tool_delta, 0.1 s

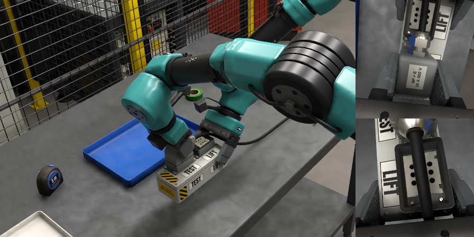R 13 738 945, -51 70 -50, -70 0 71, 75. L -58 671 894, 30 91 30, 70 0 -71, 41. Camera 841, -5 55 83, 100 9 0

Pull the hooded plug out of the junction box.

R501500498500502500490 L503500493500500500490
